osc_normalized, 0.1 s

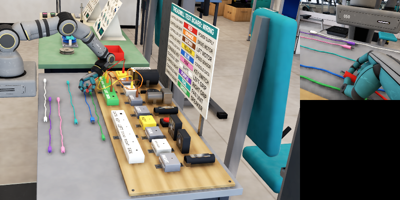R 412 43 818, -5 -61 -79, -100 8 0, 1, tips 15 29 90, 16 47 91, 5 38 53. Base. Camera 203 -1752 1542, 26 89 -38, 96 -26 7

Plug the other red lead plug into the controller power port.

[-0.001, -0.002, 0.031, 0.000, 0.000, 0.000, 1.00, -0.006, -0.019, 0.019, -0.012, 0.019, 0.020, 0.000, 0.000, 0.000, 0.000, 0.000, 0.000]
